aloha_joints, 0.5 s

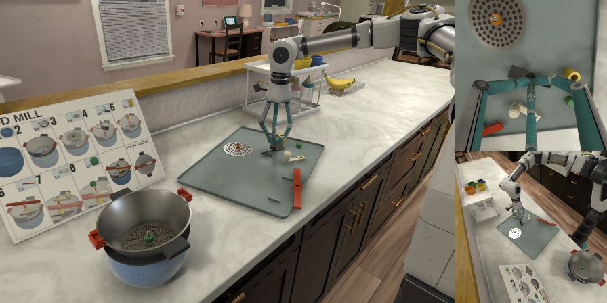R joints 107 54 -119 84 -79 76 -43, 567 -315 50, 0 0 -100, -34 -94 0, 7, tips 0 -9 199, 9 5 199, -9 5 199. Torso joints 403. Base. Camera 24 437 504, 63 -61 -48, -69 -72 2
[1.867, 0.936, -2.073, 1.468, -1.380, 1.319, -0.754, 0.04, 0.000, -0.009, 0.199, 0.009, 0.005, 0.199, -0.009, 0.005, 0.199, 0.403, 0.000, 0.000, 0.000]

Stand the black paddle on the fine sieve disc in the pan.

[1.917, 0.936, -2.092, 1.473, -1.353, 1.343, -0.758, 0.00, 0.000, -0.001, 0.196, -0.003, -0.001, 0.194, 0.002, -0.002, 0.194, 0.403, 0.000, 0.000, 0.000]
